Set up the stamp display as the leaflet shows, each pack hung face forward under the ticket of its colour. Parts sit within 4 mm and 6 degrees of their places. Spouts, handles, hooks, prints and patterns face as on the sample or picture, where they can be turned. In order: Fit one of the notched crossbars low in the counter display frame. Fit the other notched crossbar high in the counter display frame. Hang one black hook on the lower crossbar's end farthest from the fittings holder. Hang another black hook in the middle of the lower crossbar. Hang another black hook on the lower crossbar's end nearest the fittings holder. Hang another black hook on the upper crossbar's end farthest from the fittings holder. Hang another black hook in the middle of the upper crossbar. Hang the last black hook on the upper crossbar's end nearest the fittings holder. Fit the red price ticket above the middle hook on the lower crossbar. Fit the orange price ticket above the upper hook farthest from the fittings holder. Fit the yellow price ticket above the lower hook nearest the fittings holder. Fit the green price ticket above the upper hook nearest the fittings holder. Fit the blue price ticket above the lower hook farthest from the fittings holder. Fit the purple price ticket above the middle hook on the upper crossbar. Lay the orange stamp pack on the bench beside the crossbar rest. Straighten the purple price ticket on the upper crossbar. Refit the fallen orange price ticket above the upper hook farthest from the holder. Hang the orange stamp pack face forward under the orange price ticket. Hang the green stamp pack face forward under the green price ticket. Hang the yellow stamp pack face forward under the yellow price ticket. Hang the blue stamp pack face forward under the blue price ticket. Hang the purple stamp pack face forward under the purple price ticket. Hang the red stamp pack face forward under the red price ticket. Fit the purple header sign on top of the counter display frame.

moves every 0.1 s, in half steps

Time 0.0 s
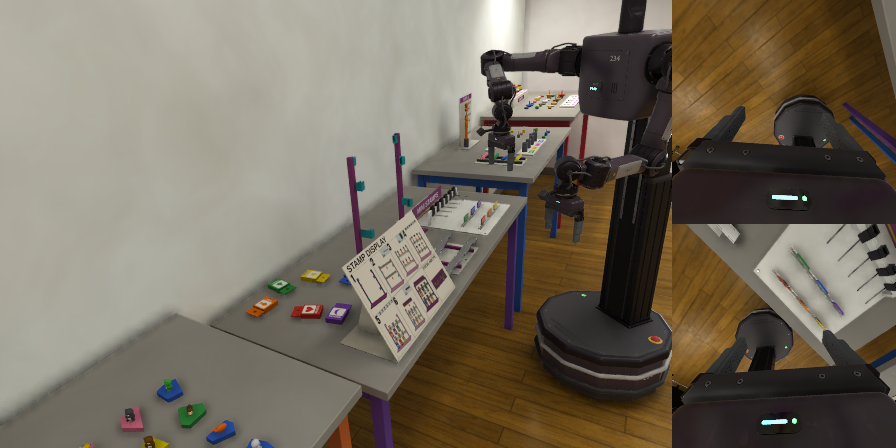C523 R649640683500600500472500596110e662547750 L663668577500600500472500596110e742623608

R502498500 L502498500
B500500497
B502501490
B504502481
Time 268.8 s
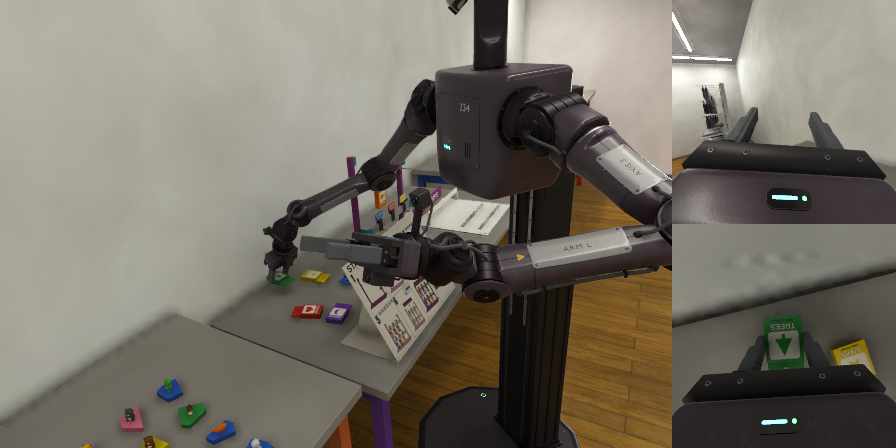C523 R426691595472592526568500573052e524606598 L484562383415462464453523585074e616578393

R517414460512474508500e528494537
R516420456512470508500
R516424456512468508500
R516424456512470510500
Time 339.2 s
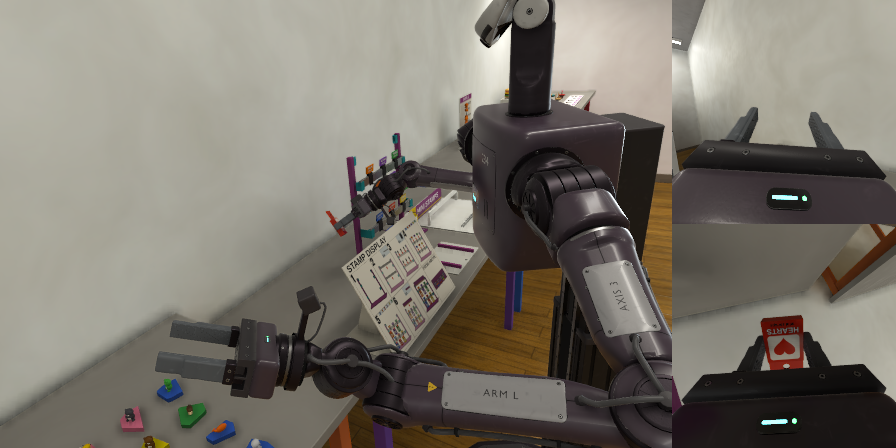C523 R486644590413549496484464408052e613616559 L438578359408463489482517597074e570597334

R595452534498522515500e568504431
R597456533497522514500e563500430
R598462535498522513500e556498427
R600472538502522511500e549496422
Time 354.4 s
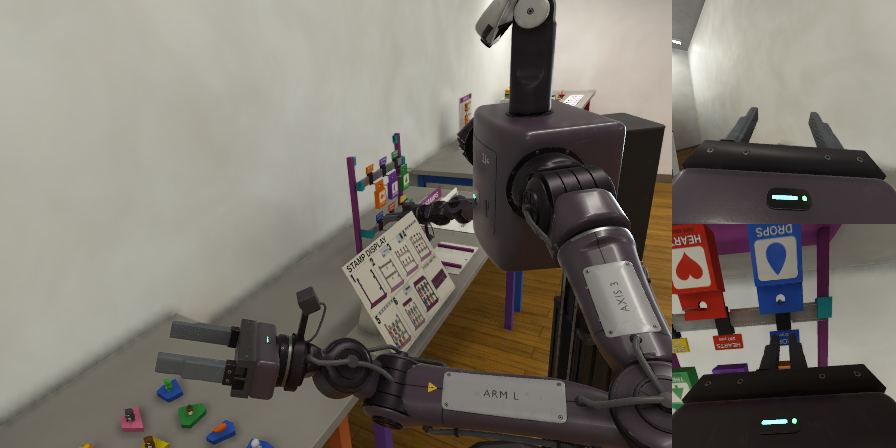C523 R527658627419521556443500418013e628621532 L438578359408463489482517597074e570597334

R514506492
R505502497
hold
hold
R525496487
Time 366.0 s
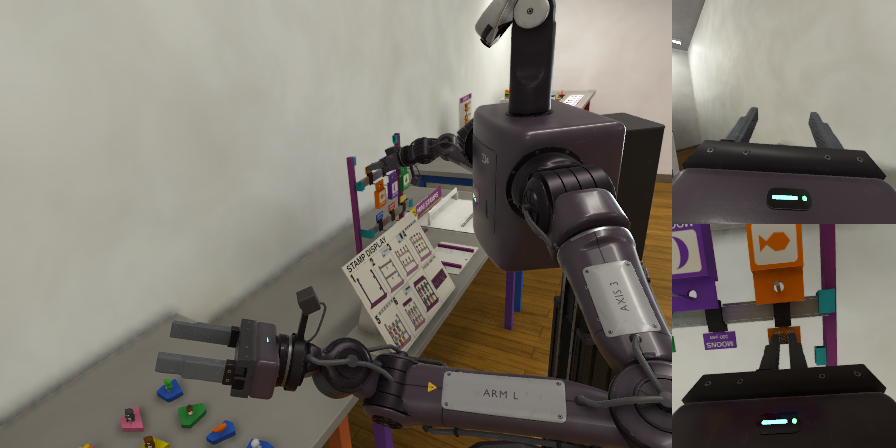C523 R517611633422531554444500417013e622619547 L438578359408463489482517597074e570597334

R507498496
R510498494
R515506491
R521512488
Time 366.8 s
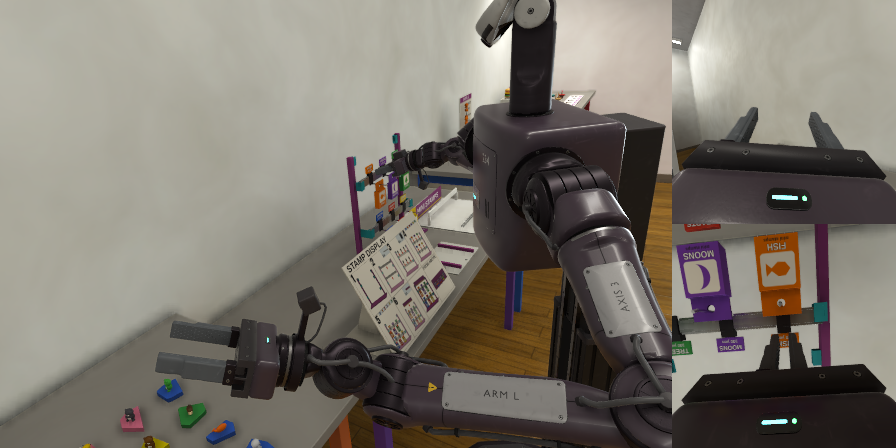C523 R523614629422531554444500417013e626620540 L438578359408463489482517597074e570597334

hold
hold
hold
R524496486498500501517
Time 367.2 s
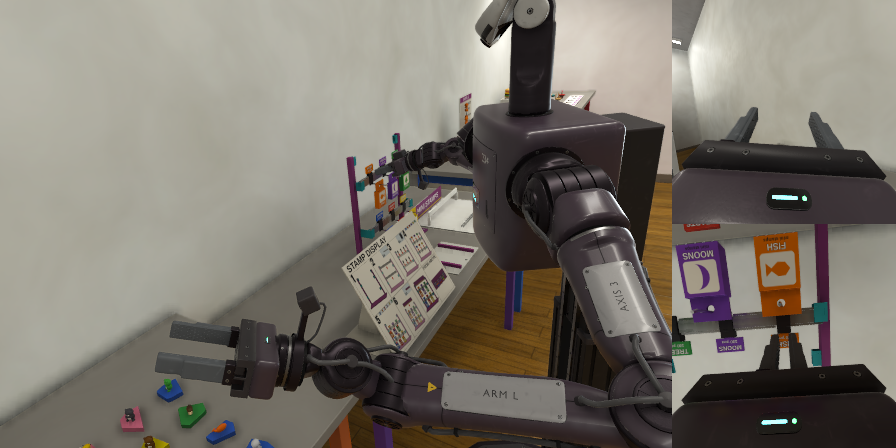C523 R523614629421531554444500417013e626620540 L438578359408463489482517597074e570597335

R547490470496500498500
R561482461490496494500
R563476465481494492500
R550478475480494491500e529464513
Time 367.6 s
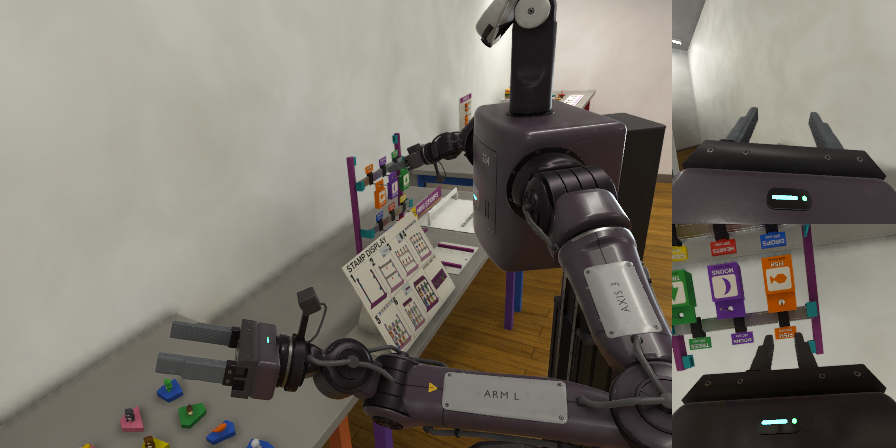C523 R536610621422539548445495416030e633614536 L438578359408463489482517597074e570597334

R535482484483496491500e511478522
R518490491490498494500e500492516
hold
hold
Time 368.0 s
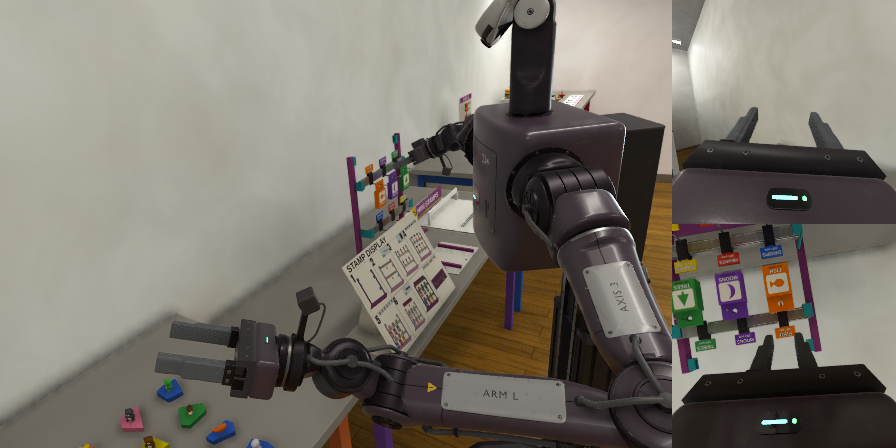C523 R539608619423545545447492416030e635612538 L438578359408463489482517597074e570597335

R503498501
hold
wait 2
R501500502
hold
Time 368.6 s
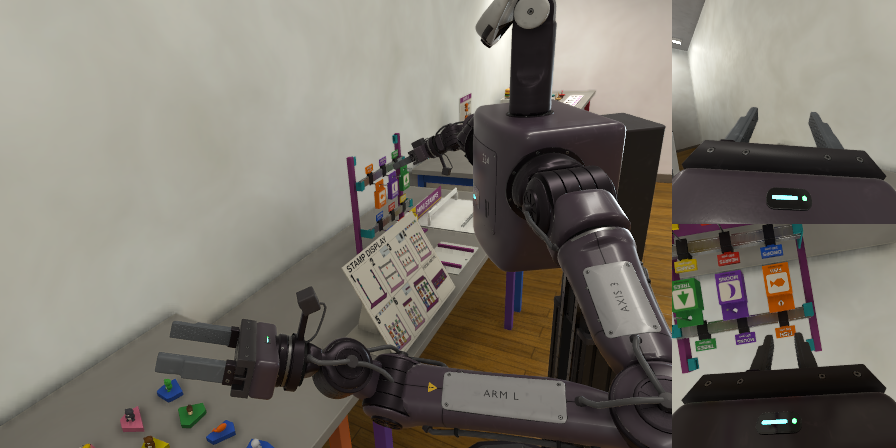C523 R539608620423545545447492416030e635612538 L438578359408463489482517597074e570597334

R503500501
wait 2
B500499500
B500494499
B500487497
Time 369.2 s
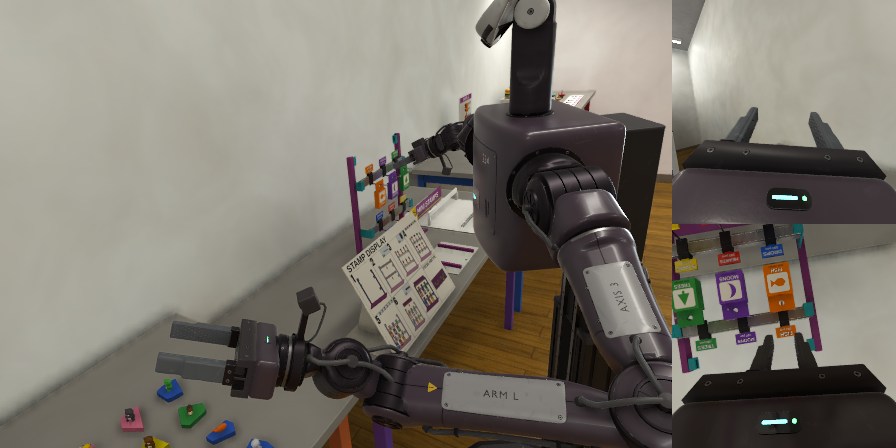C523 R539608620423545545446492416030e635612539 L438578360408463489482517597074e570597335

B500480494
B499473492
B499467491
B499462490
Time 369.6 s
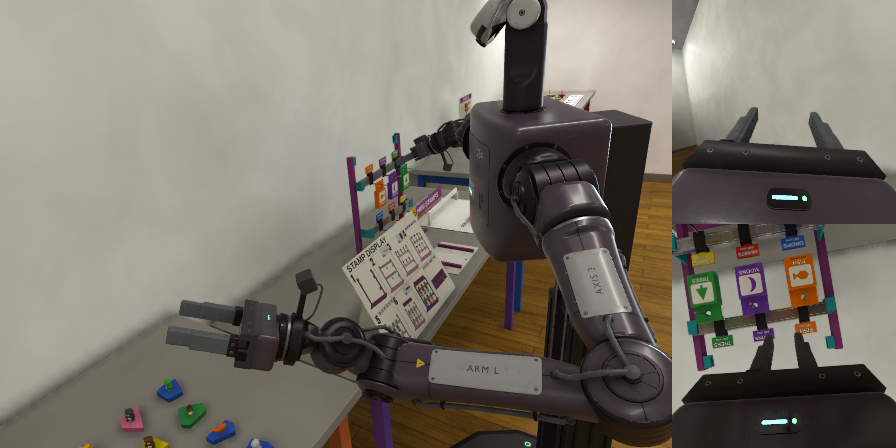C523 R544608633424545547445492417030e637612550 L437578375407463492484517597074e568597347

B499457488
B499452487
B499447486
B498443484
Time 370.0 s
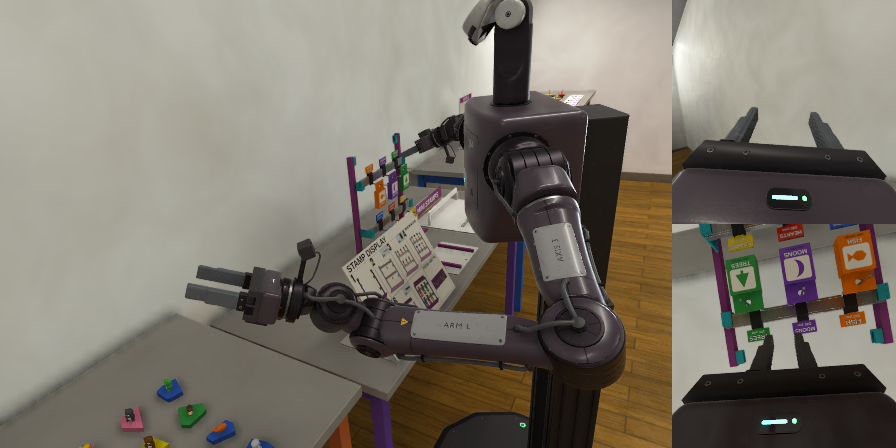C523 R551608652425545549442492419030e642612569 L435578398407463495487517598074e565597369

B498440483
B498438483
B498436483
B498435482
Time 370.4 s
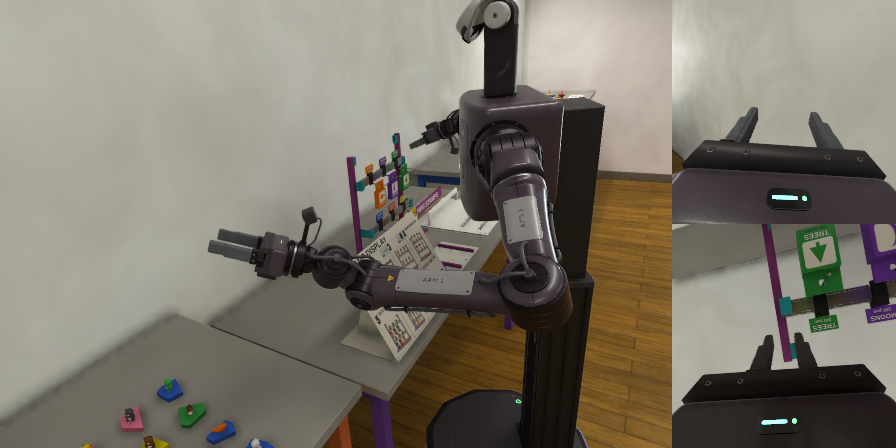C523 R565608685428545553437492423030e650612594 L435578438407463500493517598074e563597398

B498434482
B498434482
B498435482
B498437482
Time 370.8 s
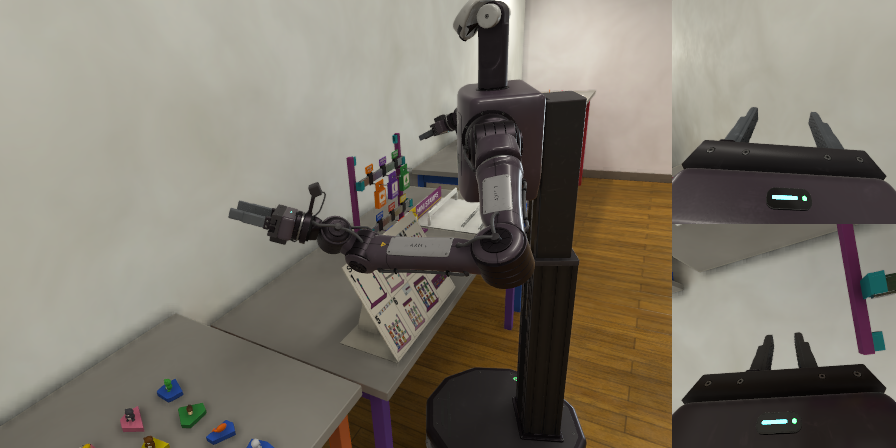C523 R580609716431545557433492426030e660612619 L436578477407463505499517598074e562597429

B498439483
B498442484
B499446485
B499449486
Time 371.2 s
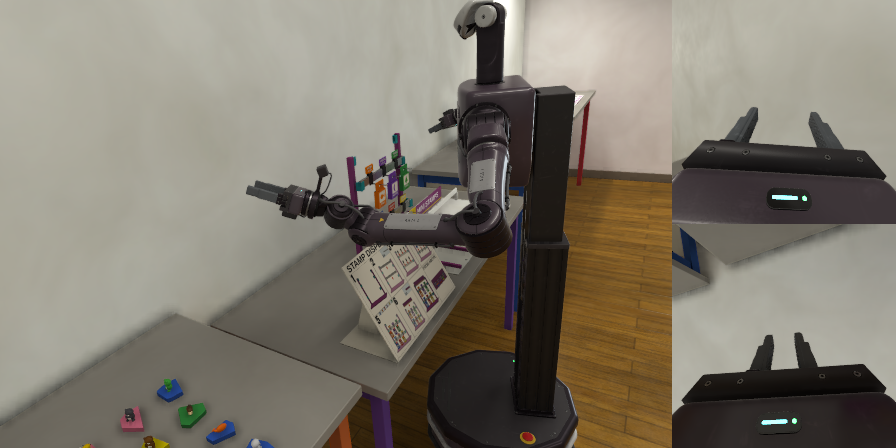C523 R595609743434545561429491430030e670612642 L439578511408463510504518598074e562597457

B499454488
B499459489
B499465490
B499471492
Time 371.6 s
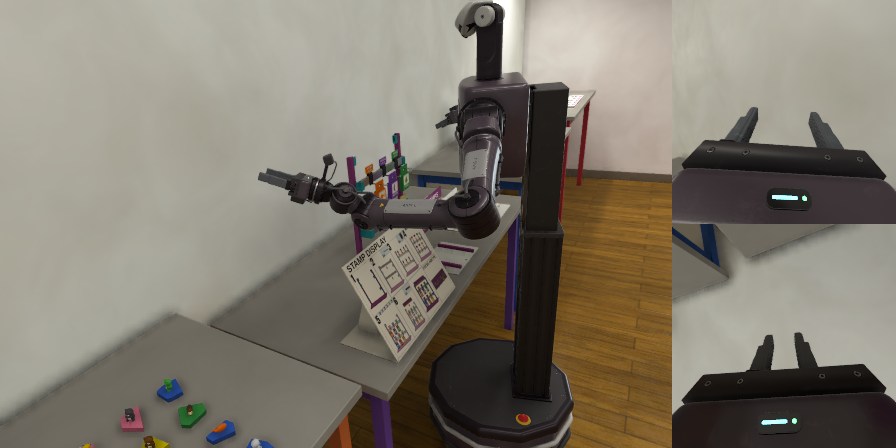C523 R606609761436545563427491432030e678612658 L443578535408463513507518598074e563597477

B500477494
B500483495
B500490497
hold
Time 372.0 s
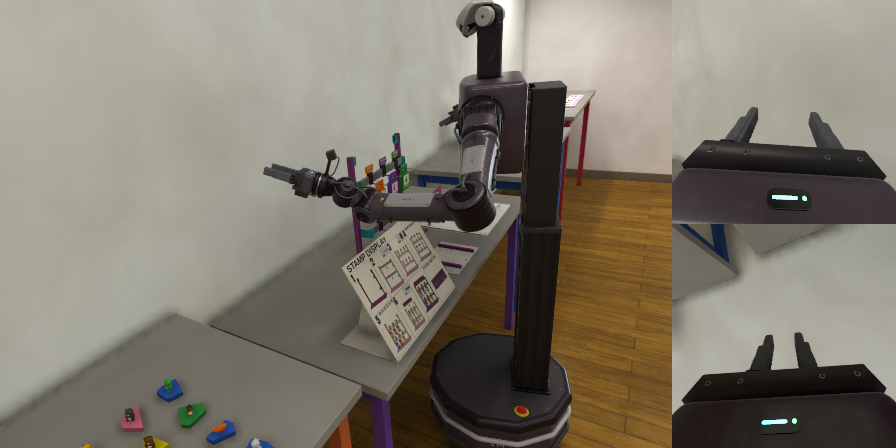C523 R611609769437545564426491433030e681612664 L444578545408463515509518598074e564597485

hold
hold
hold
hold
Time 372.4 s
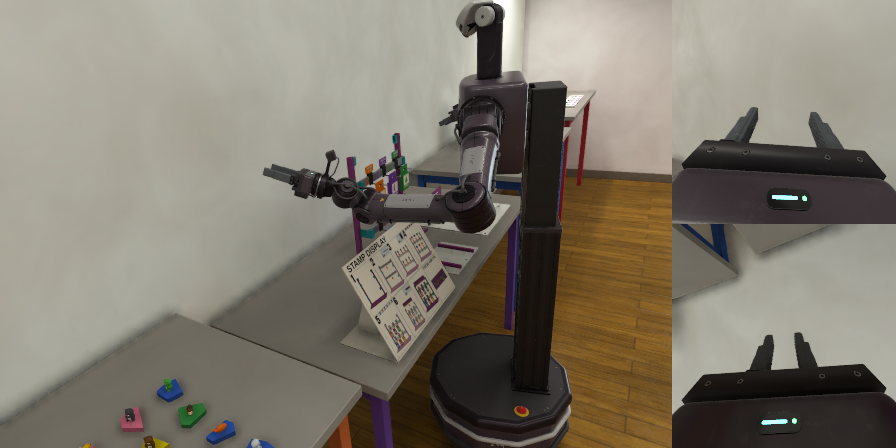C523 R611608768437545564426492433030e681612664 L444578544408463514509517598074e564597485

R499500504497500500500
R479496508487502502500e497494541
R456492514477506503500e492486575
R443494523470508502500e493470598
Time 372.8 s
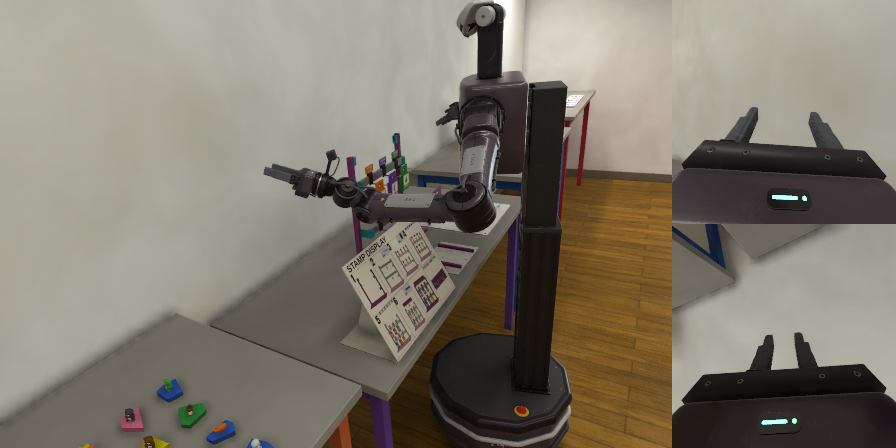C523 R608608769438548562425487435030e681610673 L444578544408463515509517598074e564597485

R440496526465510502500
R441502524462510502500
R445508523465510502500
R451514522465512502500
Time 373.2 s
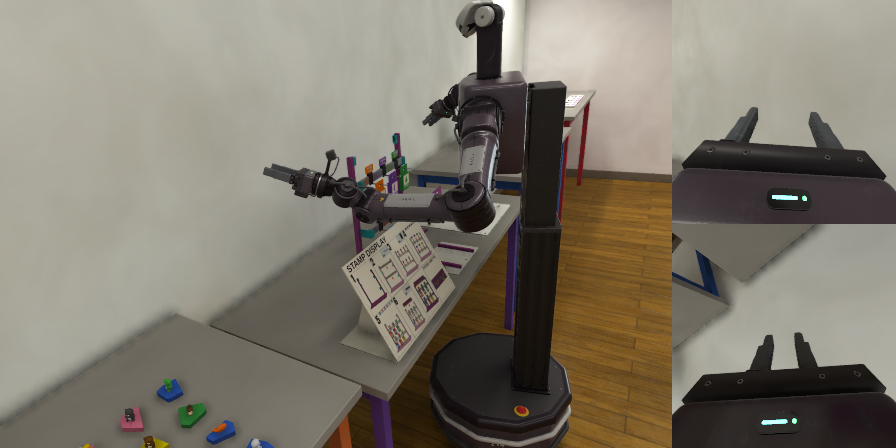C523 R592608776441564550421467448030e677600695 L444578545408463515509517598074e564597485

R455520521465514502500
R458528521466514504500
R465536522466516504500
R471544522468518502500
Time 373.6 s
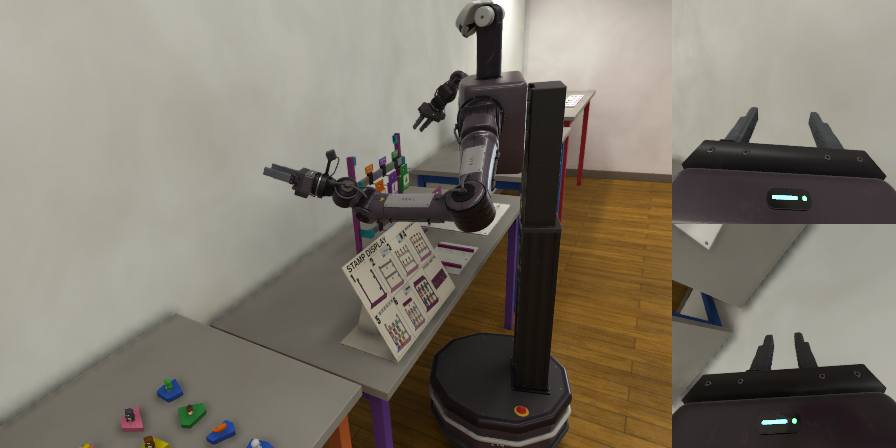C523 R583615781444574537417454468030e670592708 L444578545408463515509517598074e564597485

R477552522469518501500
R483560517469518501500
R490564513467518499500
R496566502467518499500
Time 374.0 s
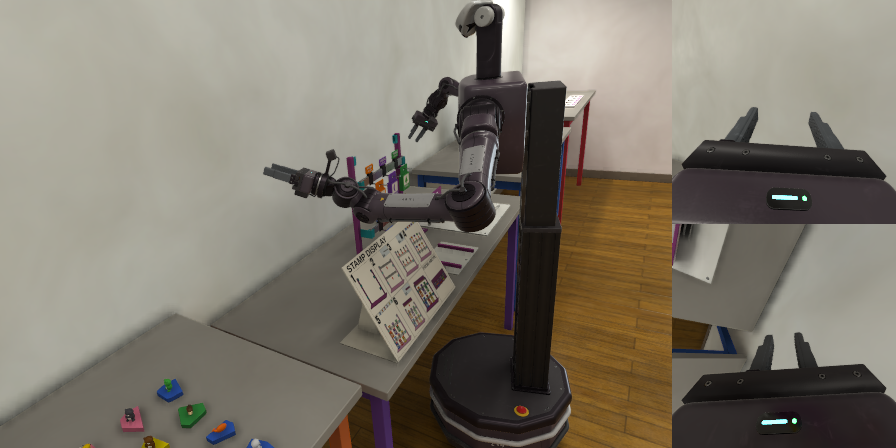C523 R579627785448581527415449489030e663587716 L444578545408463515509517598074e564597485

R500564489467518497500
R504564476467516494500
R506562467467514494500
R510560460467514494500
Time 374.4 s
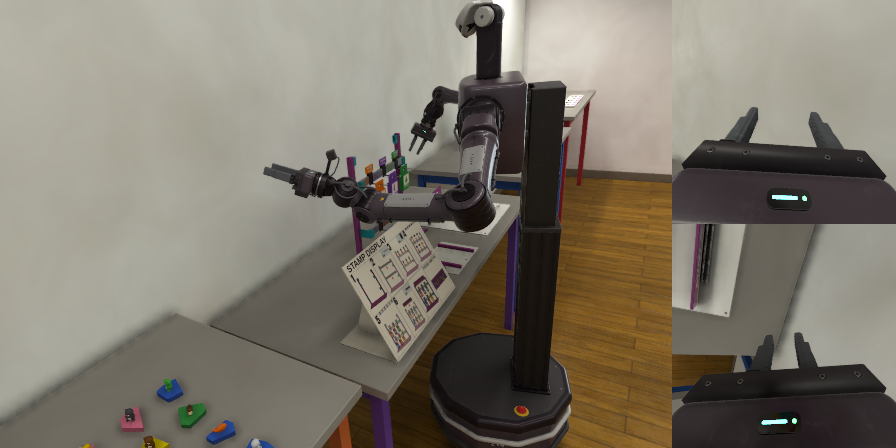C523 R579642782454588511413452513030e658585719 L444578545408463515509517598074e564597485

R513556452467514494500
R516556446466514492500
R517554442464512491500e487490507
R517552436466512490500e488488510
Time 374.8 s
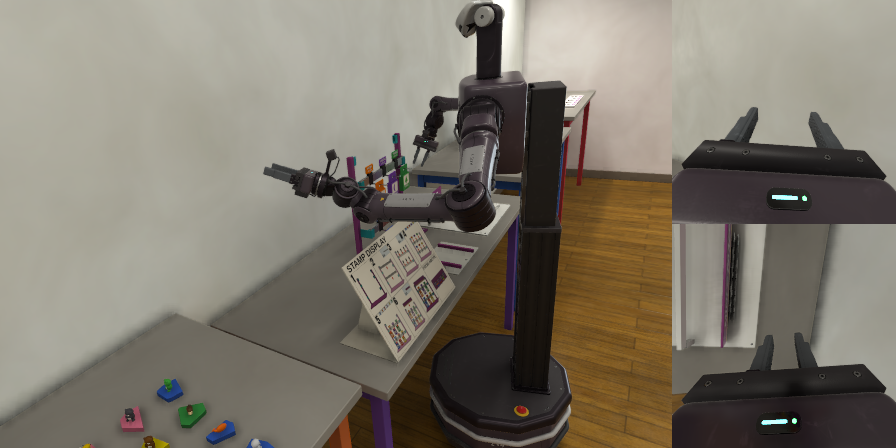C523 R581655772459591492413463534030e656584721 L444578545408463515509517598074e564597485

R520552433466512490500e492490506
R521552429466510492500e492494506
R522550424466510492500e490490510
R522548424466510490500e489486506
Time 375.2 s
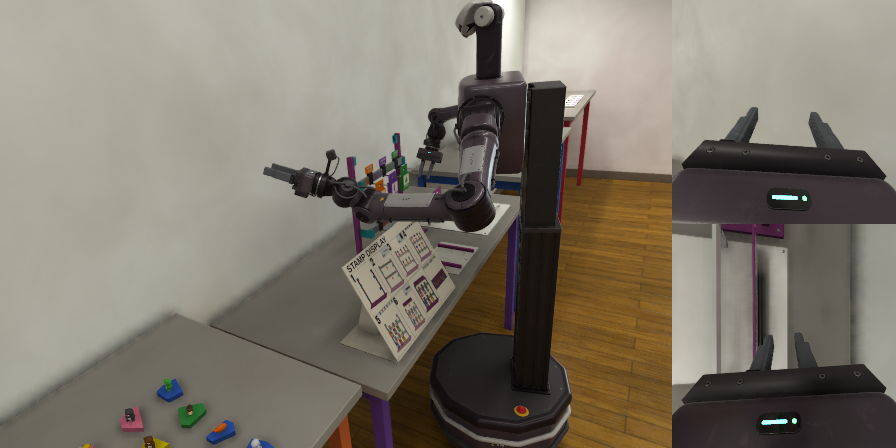C523 R586668755464588469415483550030e654582722 L444578545408463515509517598074e564597485

R522544424469508489500e487492507
R518534437474508492500
R516524454480506495500
R509512476
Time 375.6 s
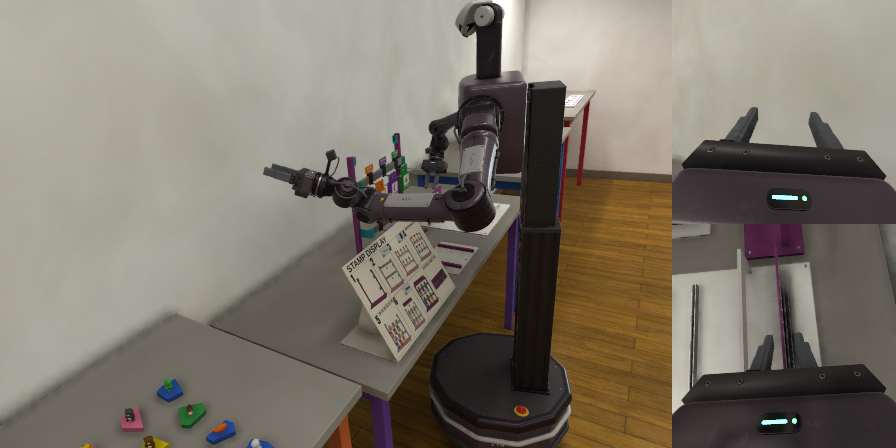C523 R589677742467582454418499557030e653582723 L444578545408463515509517598074e564597485

hold
R501498496
hold
hold
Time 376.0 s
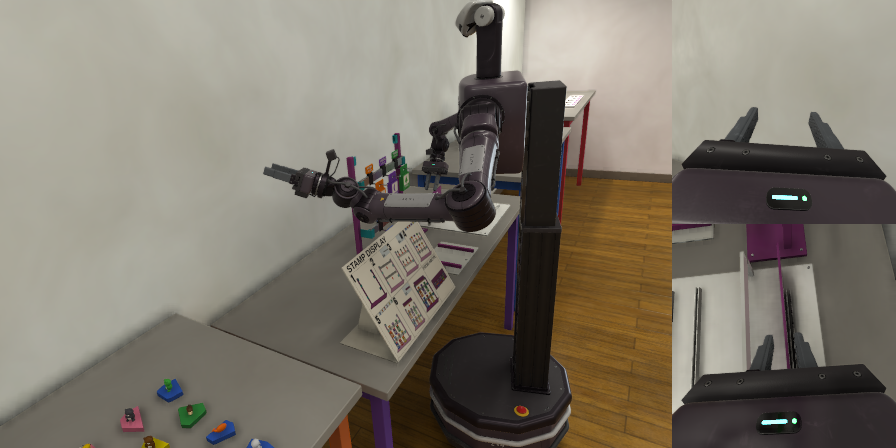C523 R590677741467582453418500557030e653582723 L444578545408463515509517598074e564597485

hold
hold
R500496497
hold
R501498496
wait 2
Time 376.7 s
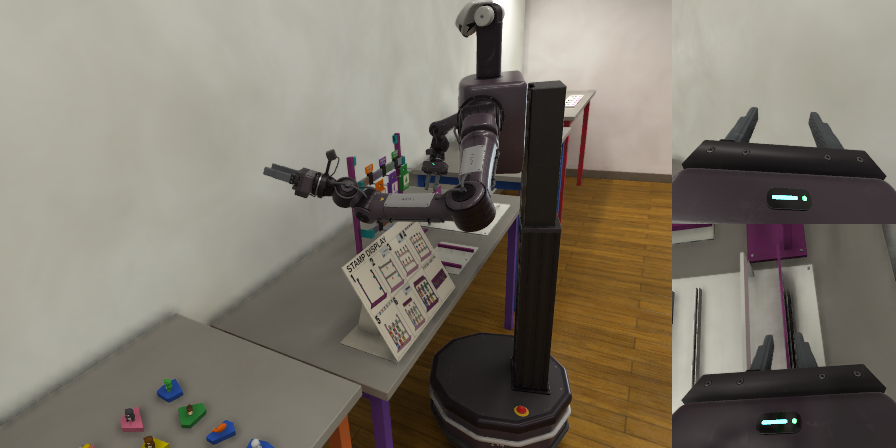C523 R589677741467582453418500557030e653582723 L444578545408463515509517598074e564597485

R493514487500498500500
R482530478
R480534475
R484532476
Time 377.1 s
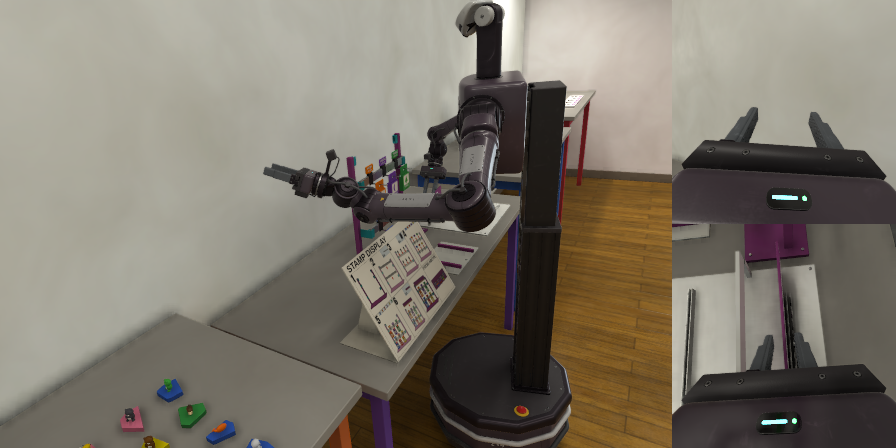C523 R586683737468582453417500556030e651584723 L444578545408463515509517598074e564597485

R488530478
R491524483
R496512490
hold
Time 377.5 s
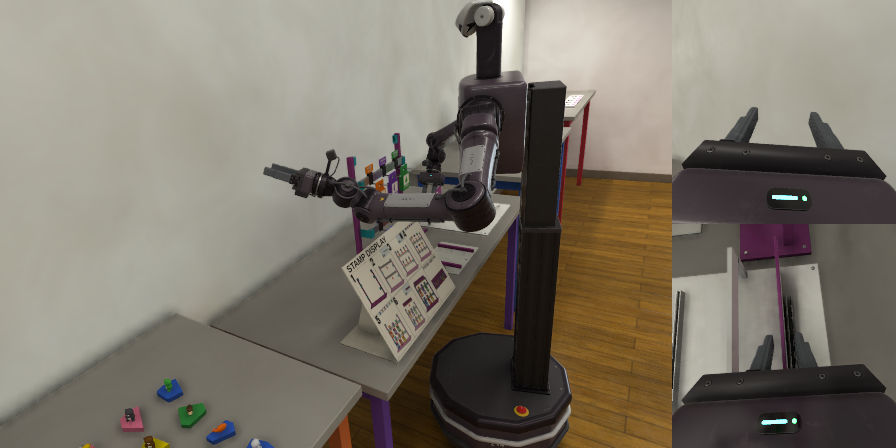C523 R584688734468582453417500556030e649587723 L444578545408463515509517598074e564597485

hold
hold
R501498499500498500470
hold
R501498499500500500500
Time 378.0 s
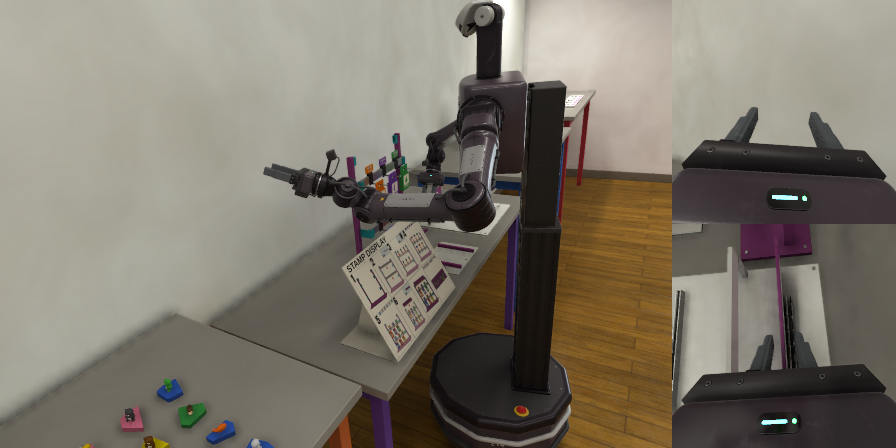C523 R584688734468582452417500556030e649587723 L444578545408463515509517598074e564597485

hold
hold
hold
hold
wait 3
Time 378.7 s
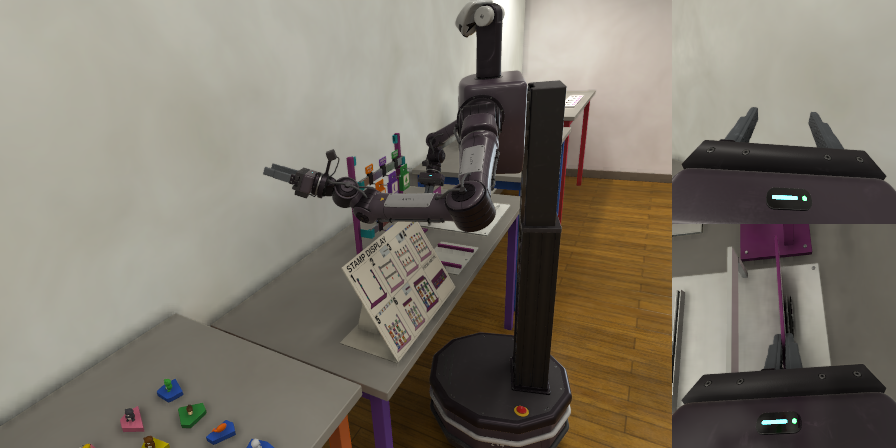C523 R584688734468582452417500556004e649587723 L444578545408463515509517598074e564597485

R503470497
R500442497
R491430495500502503500
R483430492499506510500
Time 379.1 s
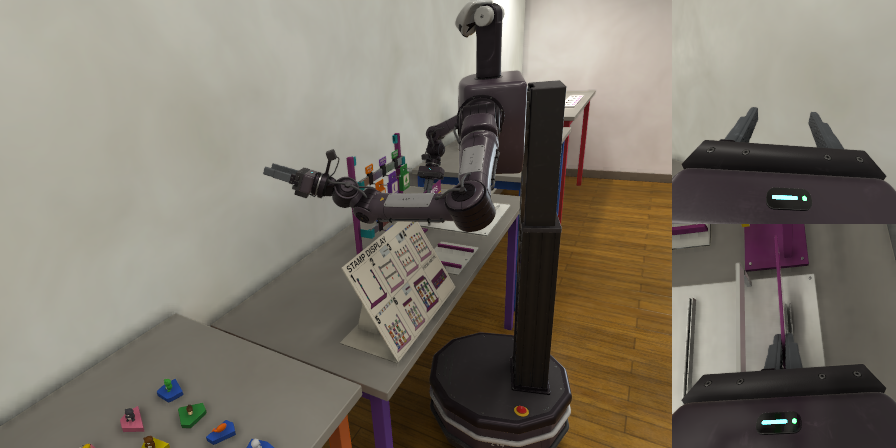C523 R583679734467582453418500557004e653583722 L444578545408463515509517598074e564597485

R466424490499510516500
R452416490499512521500
R443410487499514524500
R439410483502514524500
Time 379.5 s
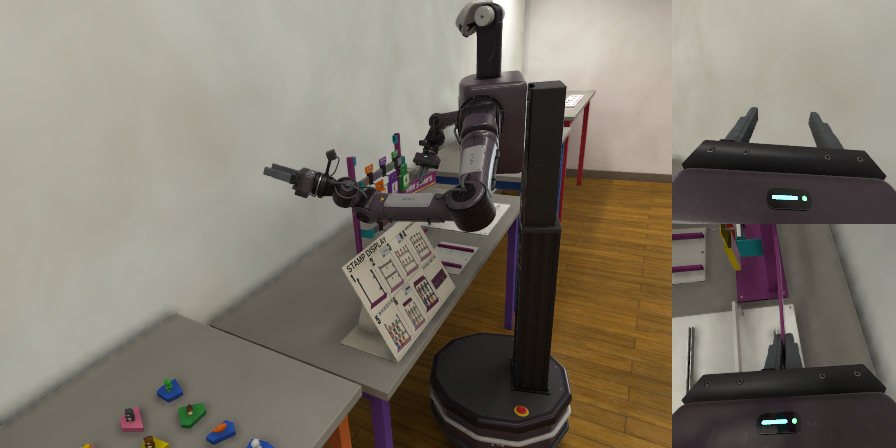C523 R573661731452576456424488564004e662589716 L444578545408463515509517598074e564597485

R437412479503512523500
R441412475503508520500
R444414472505502515500
R445416467507498513500
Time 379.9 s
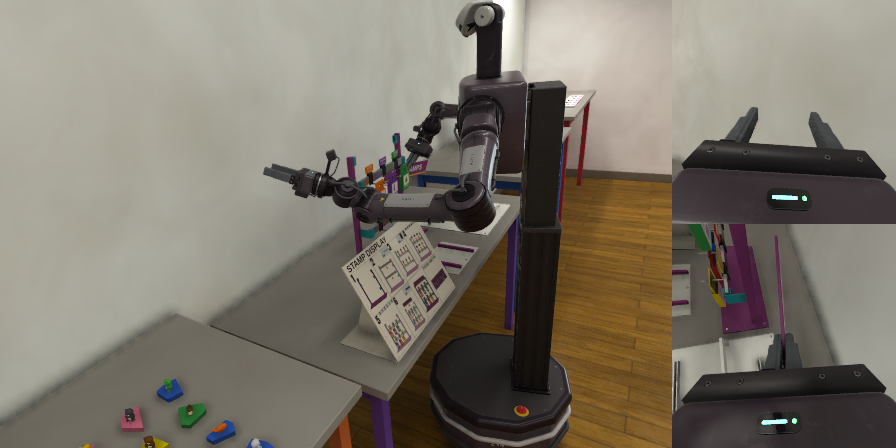C523 R560642726439570462430476568004e664594712 L444578545408463515509517598074e564597485

R447416463510494507500e482484522
R451418459513490501500e477454536
R455422452516484498500e466440545
R458424449517478494500
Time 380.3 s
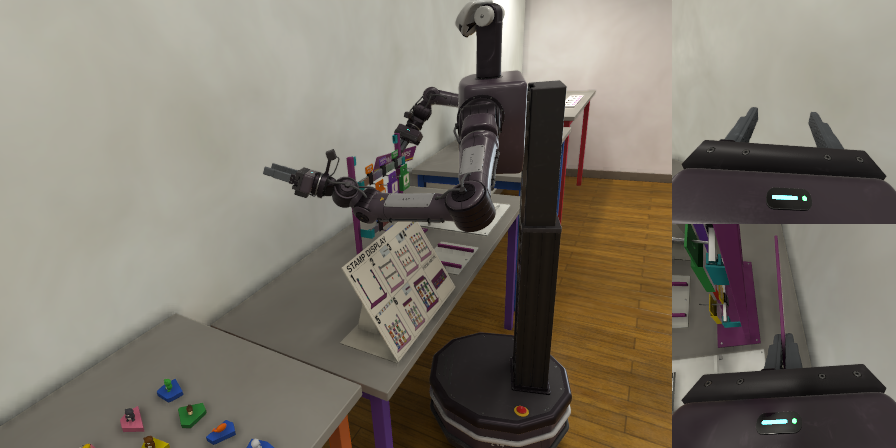C523 R550626719440571464427469561004e659586718 L444578545408463515509517598074e564597485

R462430447518476490500
R465432447520474488500
R467436441517476485500
R469434437515478484500
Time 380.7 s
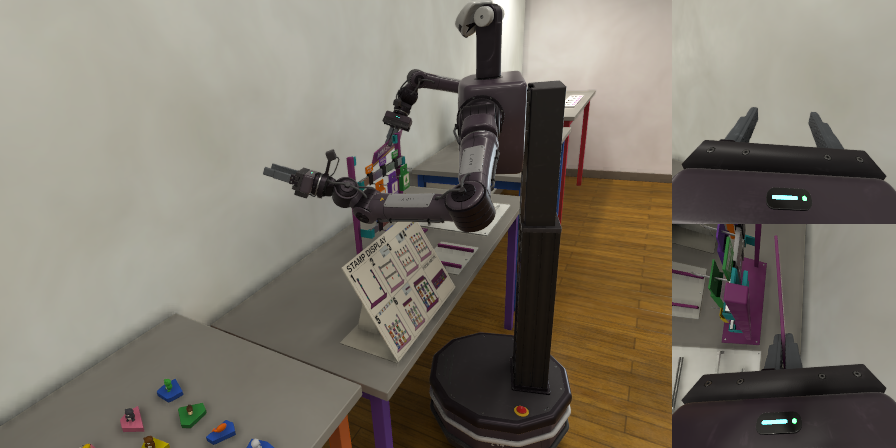C523 R540610706455582465414469540004e644568728 L444578545408463515509517598074e564597485

R471436431511482486500
R473438424505488486500
R477440417500494486500
R479444414495500487500
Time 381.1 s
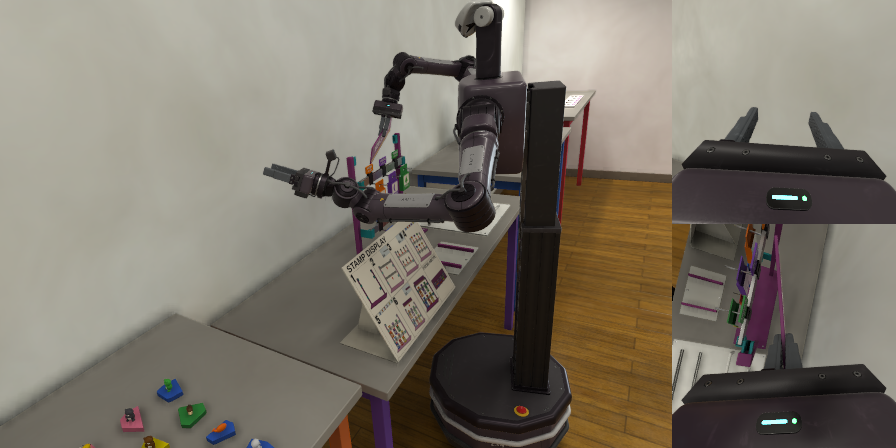C523 R533596689468589466407478530004e628547728 L444578544408463514509517598074e564597485

R482448411491508489500
R485452408484514490500
R489460407480520492500
R491466411477524492500e472490495
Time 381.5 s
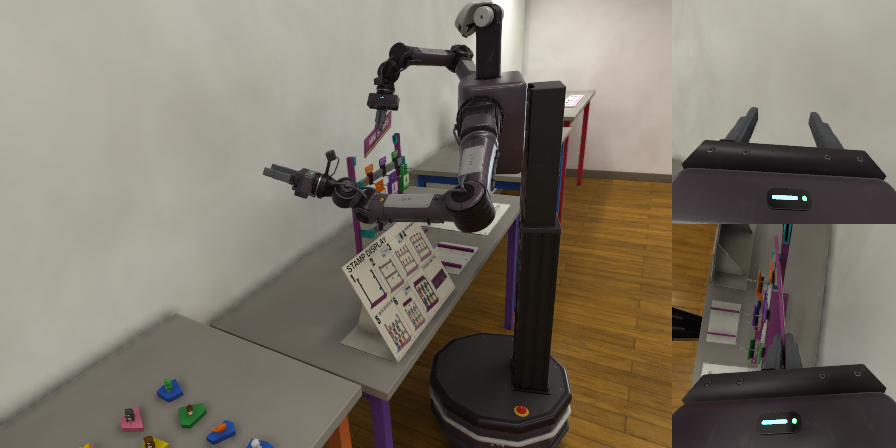C523 R529586669472587461409489541004e620536725 L444578544408463514509517598074e564597485

R490474424479524493500e474498498
R484484441480522495500e477500498
R479498467486516498500
R477508489492508500500
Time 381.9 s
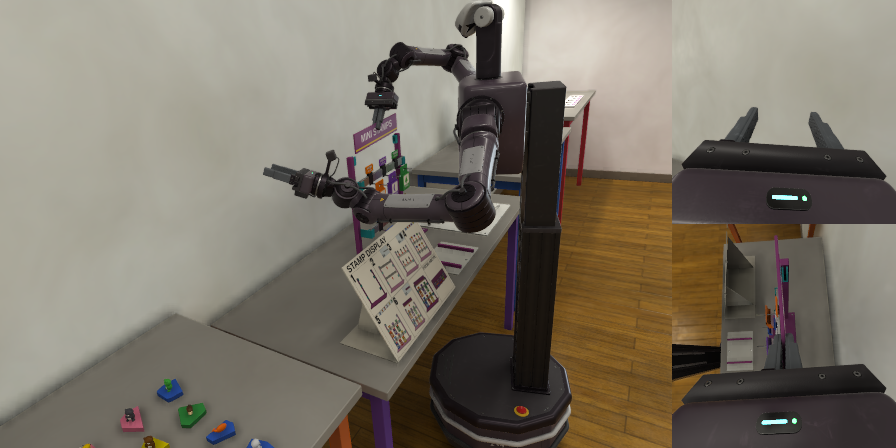C523 R526583656469583454417499555004e615536724 L444578544408463515509517598074e564597485

R489508500
R499504504499502499500
R503498503500502500500
hold
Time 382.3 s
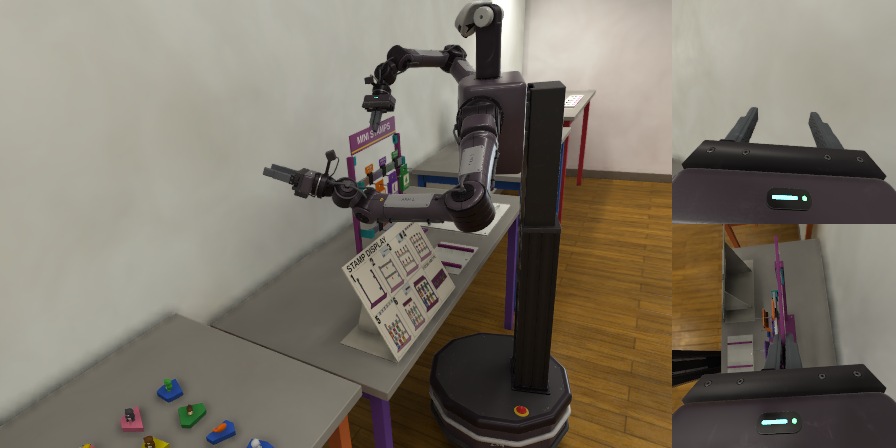C523 R524584656468582453418501557004e614536724 L444578544408463515509517598074e564597485

hold
R503500500
R503504500
R504506498
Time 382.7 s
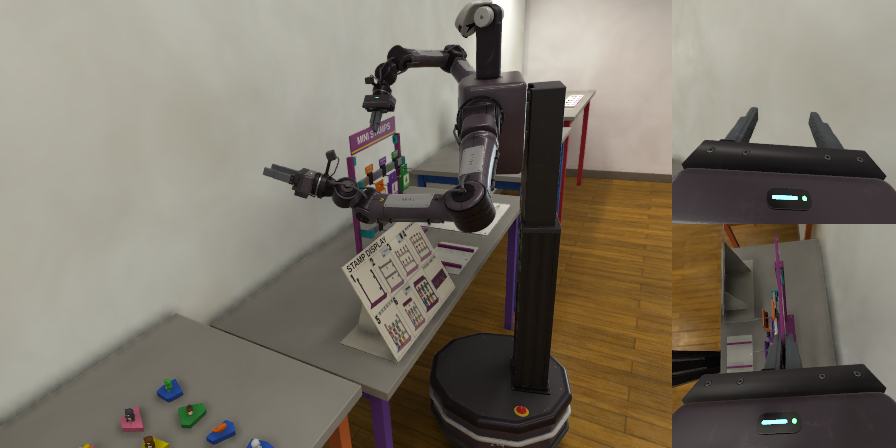C523 R524584656468582453418500557004e614536724 L444578544408463515509517598074e564597485

R504508498
R503508500499500499500
R504508501
R504510501
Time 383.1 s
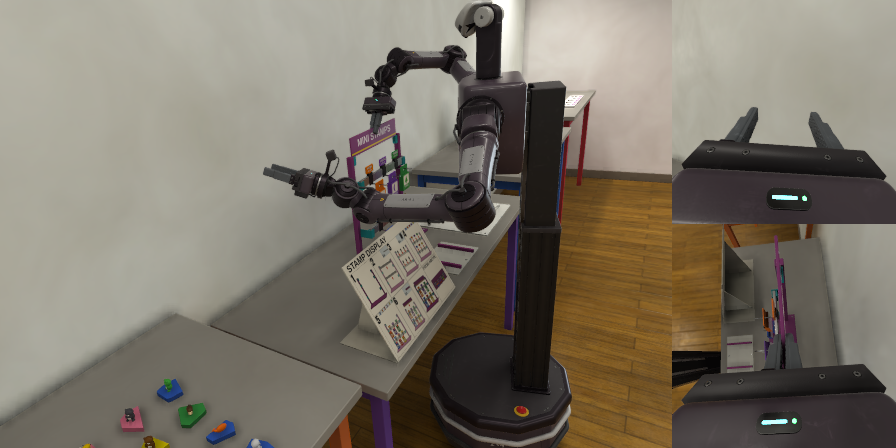C523 R524587655468582453418501557004e614537725 L444578544408463515509517598074e564597485

R503510500
R503508500
R503508500
R503508500
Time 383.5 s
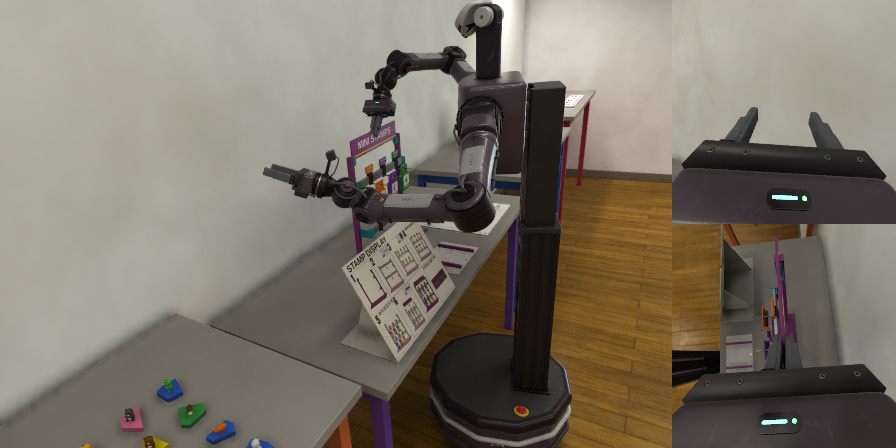C523 R524589655468582453418501557004e613537725 L444578544408463515509517598074e564597485

R504508501
R504508501
R503508500
R503508500
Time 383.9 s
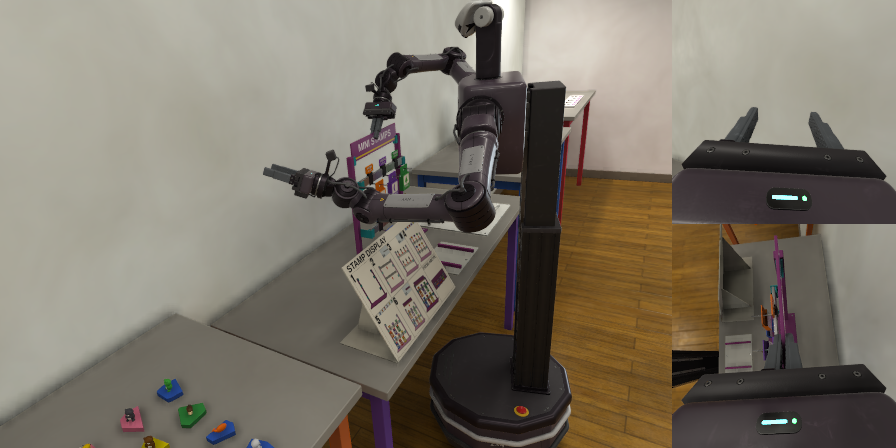C523 R524591655468582453418501557004e613538725 L444578544408463515509517598074e564597485

R503508500
hold
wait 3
R504500501
R506502503
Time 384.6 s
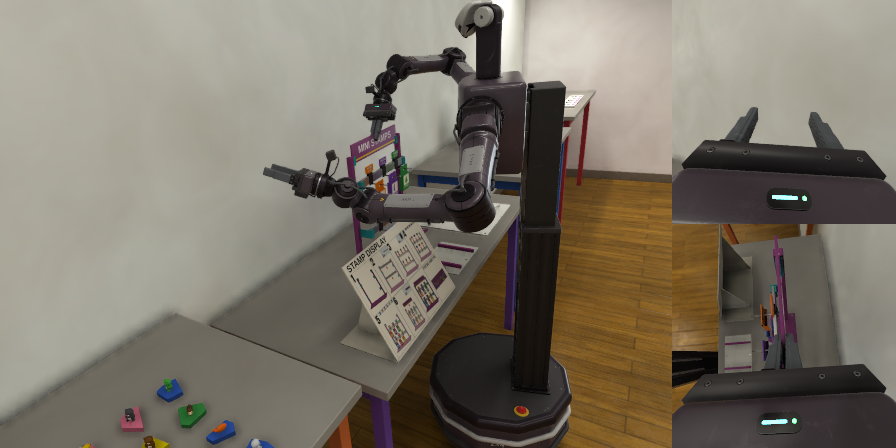C523 R524592655468582452418501557004e614538725 L444578544408463515509517598074e564597485

hold
hold
R504502501500500500526
hold
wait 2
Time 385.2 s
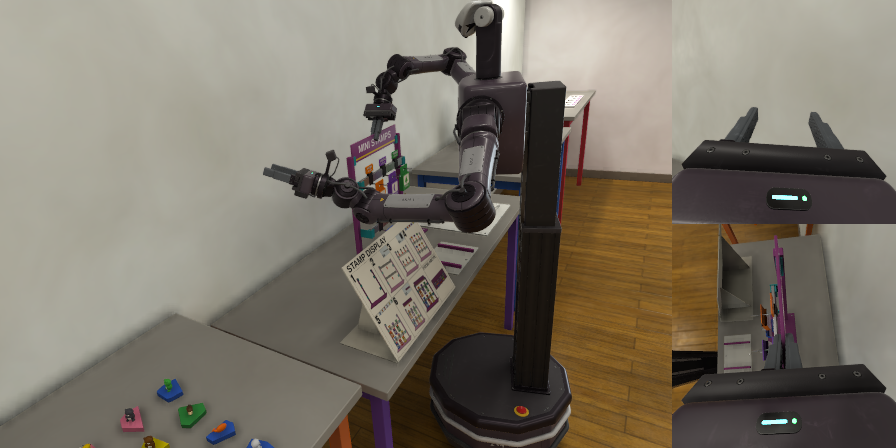C523 R524592656468582453418500557006e614539726 L444578544408463515509517598074e564597485

hold
hold
hold
hold
R513474515500502500540
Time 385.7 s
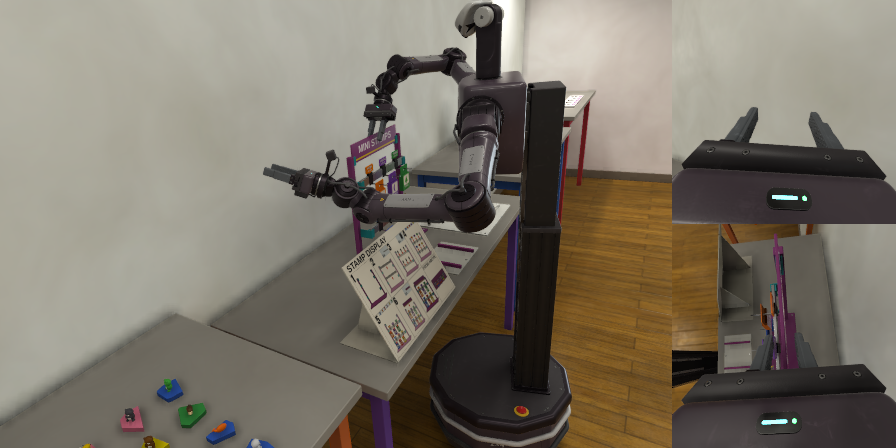C523 R524593656468582453418501557030e614539726 L444578544408463515509517598074e564597485

R522452532499502501540
R527440547495502511540
R528440557488504519540
R527446562485506522540
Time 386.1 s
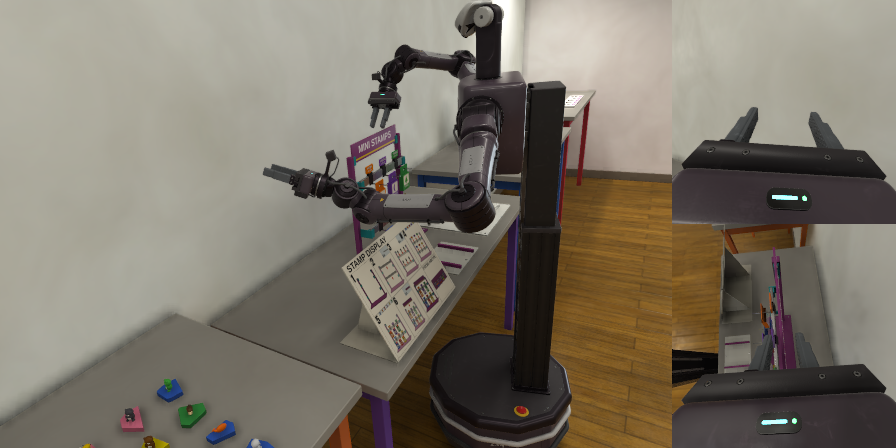C523 R528583663463579451419498558032e626544728 L444578544408463515509517598074e564597485

R523454563485508524540
R520460563484508526500
R521462562484508526500
R521464562484508526500
